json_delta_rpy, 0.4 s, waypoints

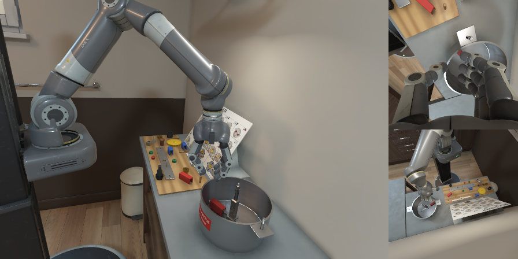R 443 -363 165, 6 -4 -100, 76 -64 7, 25, tips 0 -25 176, 30 23 178, 0 24 179, -30 23 178. Camera 24 -788 525, 58 73 -36, 80 -59 9

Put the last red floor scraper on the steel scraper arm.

{"arm": {"position": {"x": -14.3, "y": 47.9, "z": -10.0}, "rotation": {"roll": -0.1, "pitch": 0.1, "yaw": -35.5}, "thumb": {"thumb_x": 0.0, "thumb_y": -0.1, "thumb_z": 0.0}, "index": {"index_x": 0.0, "index_y": 0.1, "index_z": -0.1}, "middle": {"middle_x": 0.0, "middle_y": -0.9, "middle_z": -0.5}, "ring": {"ring_x": 0.0, "ring_y": -0.7, "ring_z": -0.1}}}
